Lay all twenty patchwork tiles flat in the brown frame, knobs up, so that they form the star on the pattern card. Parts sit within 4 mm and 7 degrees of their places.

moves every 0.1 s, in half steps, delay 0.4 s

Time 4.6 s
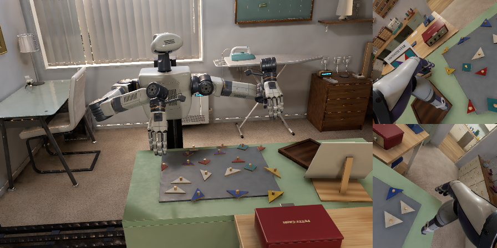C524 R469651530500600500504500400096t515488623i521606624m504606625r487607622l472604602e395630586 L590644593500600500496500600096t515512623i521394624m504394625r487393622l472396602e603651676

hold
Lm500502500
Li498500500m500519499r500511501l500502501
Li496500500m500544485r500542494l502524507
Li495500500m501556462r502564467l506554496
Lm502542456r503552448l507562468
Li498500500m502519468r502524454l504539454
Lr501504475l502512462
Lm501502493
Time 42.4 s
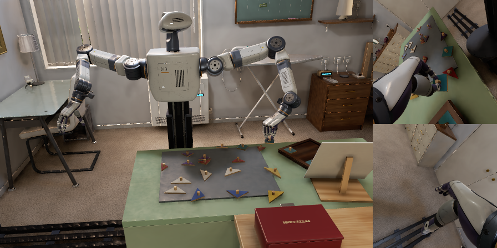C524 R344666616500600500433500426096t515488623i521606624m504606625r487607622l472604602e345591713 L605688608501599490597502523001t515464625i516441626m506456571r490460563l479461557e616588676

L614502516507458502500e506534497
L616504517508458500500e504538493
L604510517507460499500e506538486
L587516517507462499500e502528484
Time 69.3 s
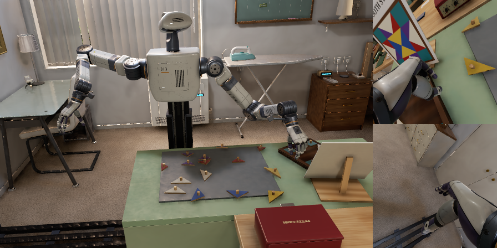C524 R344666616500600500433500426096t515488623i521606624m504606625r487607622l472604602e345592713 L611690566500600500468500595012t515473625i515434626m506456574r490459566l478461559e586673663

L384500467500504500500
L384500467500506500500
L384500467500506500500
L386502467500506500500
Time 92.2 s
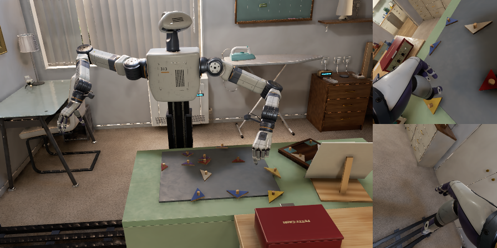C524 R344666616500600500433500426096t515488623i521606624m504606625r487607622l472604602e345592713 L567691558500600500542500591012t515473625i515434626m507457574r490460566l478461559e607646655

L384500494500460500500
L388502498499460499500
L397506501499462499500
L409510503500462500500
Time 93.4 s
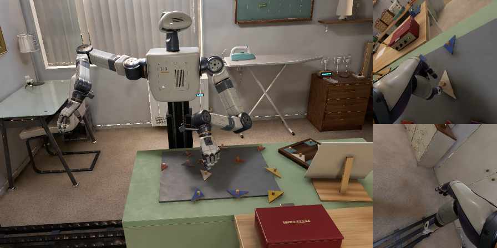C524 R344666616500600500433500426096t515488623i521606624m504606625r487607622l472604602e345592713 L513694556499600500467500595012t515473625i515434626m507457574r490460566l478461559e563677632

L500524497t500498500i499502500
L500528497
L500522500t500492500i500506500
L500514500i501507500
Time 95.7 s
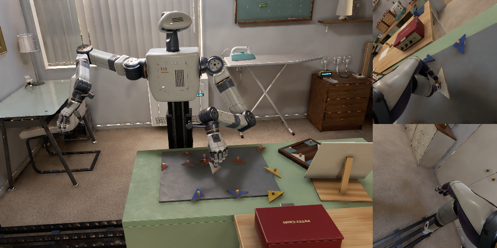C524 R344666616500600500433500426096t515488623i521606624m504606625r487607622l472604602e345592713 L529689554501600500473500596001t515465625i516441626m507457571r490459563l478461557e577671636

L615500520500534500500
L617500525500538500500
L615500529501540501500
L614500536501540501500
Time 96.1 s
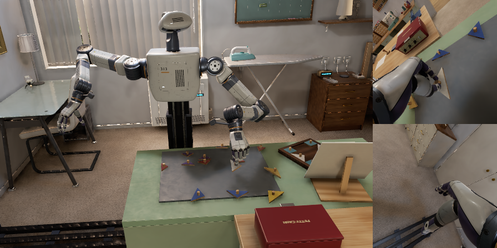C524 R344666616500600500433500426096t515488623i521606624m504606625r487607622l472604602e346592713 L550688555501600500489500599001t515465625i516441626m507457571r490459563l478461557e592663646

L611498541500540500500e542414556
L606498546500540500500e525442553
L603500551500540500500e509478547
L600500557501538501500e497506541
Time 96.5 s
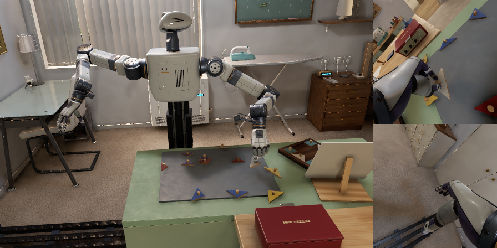C524 R344666616500600500433500426096t515488623i521606624m504606625r487607622l472604602e346592713 L576688560501600501519499598001t515465625i516441626m507457571r490459563l478461557e610641663

L600500562503538500500
L597500568501538499500
L596502572501536499500
L591502576503534500500
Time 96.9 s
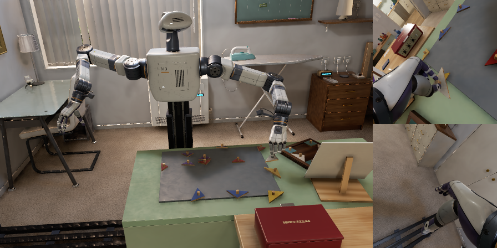C524 R344666616500600500433500426096t515488623i521606624m504606625r487607622l472604602e345591713 L597688570501600500545500590001t515465625i516441626m507457571r490459563l478461557e613634673

L587502580503530500500
L582502584501526499500
L578506586501522499500t502497499m500500499r500500499l501499499
L567512580503518500500
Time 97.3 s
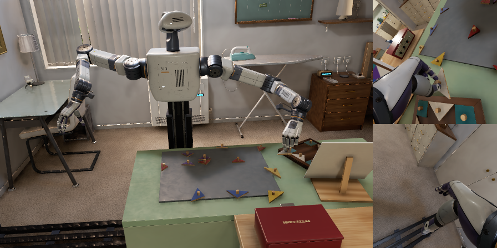C524 R344666616500600500433500426096t515488623i521606624m504606625r487607622l472604602e345591713 L617688584501600500565500576001t515465625i516441626m507457571r490459563l478461557e612637678

L556518568503512500500e503492511
L537526548503508500500e501496507
L518536525
L503532506
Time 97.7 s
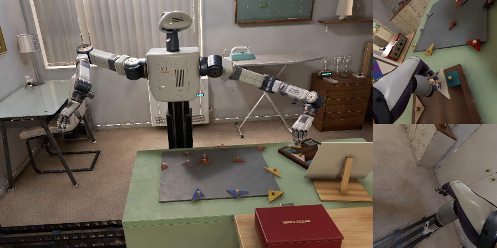C524 R344666616500600500433500426096t515488623i521606624m504606625r487607622l472604602e345591713 L634688600501600499577500564001t515465625i516441626m507457571r490459563l479460557e611638681

L500520500
L500506500t499496499
hold
hold
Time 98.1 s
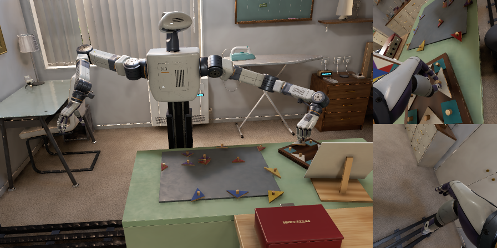C524 R344666616500600500433500426096t515488623i521606624m504606625r487607622l472604602e346592713 L640694608501600500580500560001t516465625i516442626m507457570r490459562l479460556e611639682

L499502496501506501500
L499504496501510501500
L499508496501508501500
L499512499
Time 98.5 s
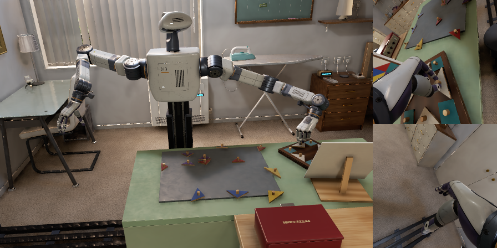C524 R344666616500600500433500426096t515488623i521606624m504606625r487607622l472604602e346592713 L640695609501600500580499560001t515465625i516442626m507457570r490459562l479460556e611639682

L497510503
L498506507
L498506507
hold
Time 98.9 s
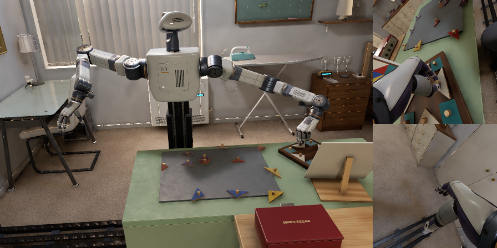C524 R344666616500600500433500426096t515488623i521606624m504606625r487607622l472604602e345592713 L640697608500600501583499556001t515465625i516442626m507457570r490459562l479460556e611638679

hold
hold
Lt500498500i500502500
Lt501500500i500501500
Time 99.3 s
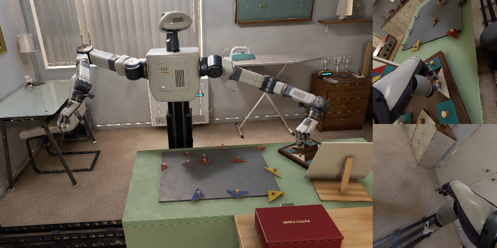C524 R344666616500600500433500426096t515488623i521606624m504606625r487607622l472604602e345592713 L639698609500600501583499556001t515465625i516442626m507457570r490459562l479460556e611639680

Lt500502500i500498500
Lt500504500i500496500
Lt500504500i500495500
Lm500500501r500500501l500500501
Li499499500m500500502r500500502l500500502
Lt500500499
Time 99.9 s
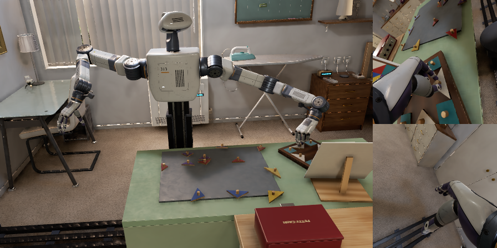C524 R344666616500600500433500426096t515488623i521606624m504606625r487607622l472604602e346592713 L639698609500600501583499556003t515467625i516441626m507457570r490459562l479460556e611639680

L500490500m499500502r500500502l500500502
L497470500m499500502
L479460492i500500499r500501501l500501501
L448468480500502500500r500501501
L417480468500506500500t500503500i500497499l500501501e495504515
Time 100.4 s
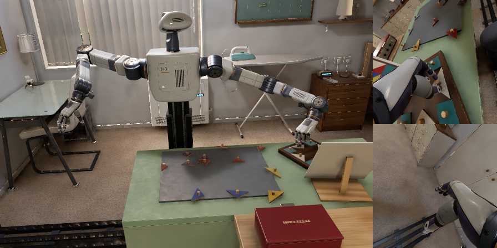C524 R344666616500600500433500426096t515488623i521606624m504606625r487607622l472604602e346592713 L639698609500600501583499556008t515470624i515437626m507457572r490459564l479460558e611639680

L399490460500508500500i500496500e497504511
L391496460500512500500
L385500463501514501500
L385498466499516501500
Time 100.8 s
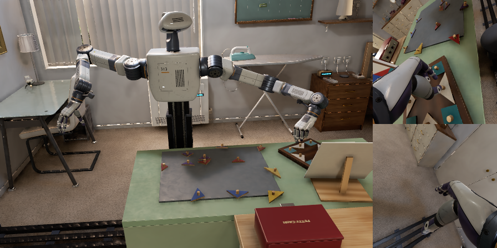C524 R344666616500600500433500426096t515488623i521606624m504606625r487607622l472604602e345592713 L633691606500600501583499556007t515470624i515438625m506457574r490460566l478461559e611639683

L383500470499518501500
L382500474499520501500e505494479
L383500475499522501500e508488471
L383500478499522501500e508488465
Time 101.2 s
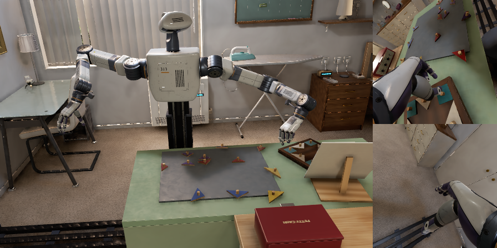C524 R344666616500600500433500426096t515488623i521606624m504606625r487607622l472604602e345592713 L611690598501600502588498548012t515472624i515434625m506457574r490460566l478461560e610640683

L382500482499522501500e508488456
L380500487499524501500
L383500490500524503500
L380500492500524503500
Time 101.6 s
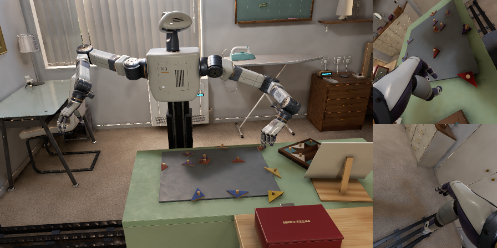C524 R344666616500600500433500426096t515488623i521606624m504606625r487607622l472604602e345592713 L590690594501600501593499537012t515472624i515434625m506457574r490460566l478461560e611639679

L381500497499522501500
L378500499499522501500
L378500502499522501500
L382500507499520501500
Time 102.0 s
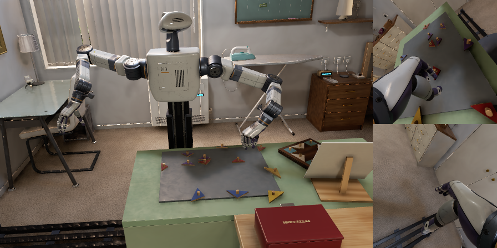C524 R344666616500600500433500426096t515488623i521606624m504606625r487607622l472604602e345592713 L566690591501600501598499522012t515472624i515434625m506457574r490460566l478461560e613637669

L384502511499518501500
L394506512499514501500
L406510511500512500500
L426514512500508500500
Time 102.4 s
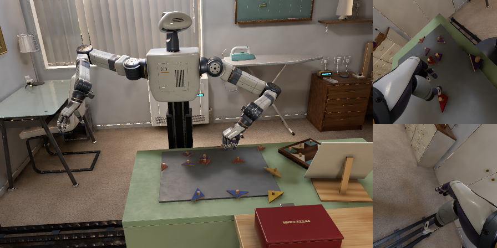C524 R344666616500600500433500426096t515488623i521606624m504606625r487607622l472604602e345592713 L542690590501600501600499506012t515472624i515434625m506457574r490460566l478461560e607647658

L446518510500506500500
L467518506
hold
hold
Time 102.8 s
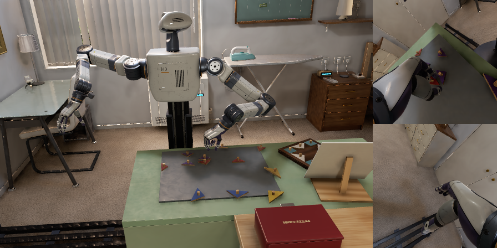C524 R344666616500600500433500426096t515488623i521606624m504606625r487607622l472604602e345592713 L518692593501600500600499494012t515472624i515434625m506457574r490460566l478461560e595660646

hold
hold
L500512500500502503500
L501522501
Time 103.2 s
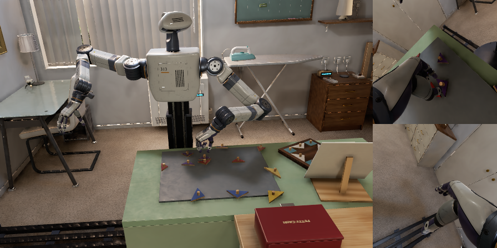C524 R344666616500600500433500426096t515488623i521606624m504606625r487607622l472604602e345592713 L513694594501600500600499493012t515472624i515434625m506457574r490460566l478461560e592662645

L501526501t500498500i500502500m500500499r500500499l501499499
L500520500t500496500i500504500m500500501r499500500l501500500
L500516500
L500510500t500496500i500504500m500500501r500500501
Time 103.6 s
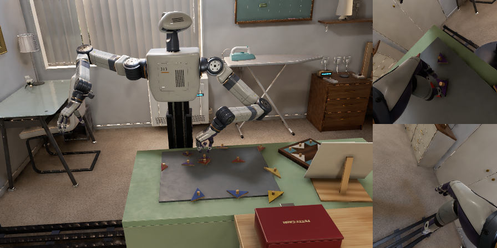C524 R344666616500600500433500426096t515488623i521606624m504606625r487607622l472604602e346592713 L513696594500600500600500492012t515472624i515434625m506457574r490460566l478461560e592663646

L500506500t500497500i500504500
Lt500497500i500504500
L500502500t500497500i500504500
Lt500497500i501505500
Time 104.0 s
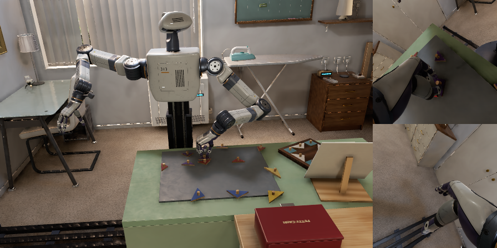C524 R344666616500600500433500426096t515488623i521606624m504606625r487607622l472604602e346592713 L513700594499600500600501492007t515469624i516437625m506457575r490460566l479461560e592664647

Lt500501500i500501500
Lt500499499i500503499m500500498r500500499l500500499
Lt500498499i500502499r500499498l500499498
L500490500t500495499i500503499m500500497r500500497
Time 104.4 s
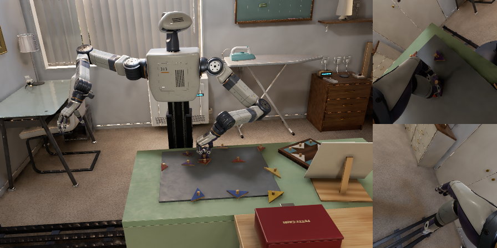C524 R344666616500600500433500426096t515488623i521606624m504606625r487607622l472604602e346592713 L513700594499600500600501492002t515466624i516441626m506457575r490460566l479461560e592664647

L500470500r500499498l500499498
L506456497500490500500m500500498r500500498e507492499
L516456496500476500500t501497499
L530464494500466500500
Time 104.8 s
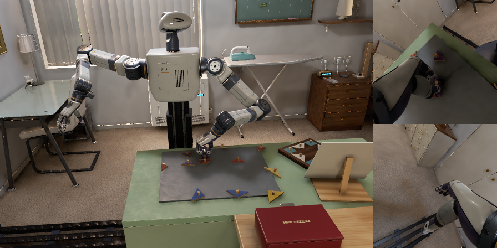C524 R344666616500600500433500426096t515488623i521606624m504606625r487607622l472604602e346592713 L513700594500600500600500492002t515467624i516442625m506457573r490460565l479461558e592664647

L546472490500462500500
L554480487500460500500
L561486486500460500500
L564490486500460500500
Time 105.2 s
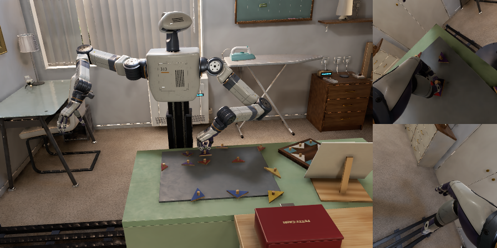C524 R344666616500600500433500426096t515488623i521606624m504606625r487607622l472604602e346592713 L514693593499600500600501499001t515466624i516442626m506456571r490460563l479460557e594662647

L565494488500460500500
L565496491500460500500e528462550
L565498491501460499500
L565500491501460499500
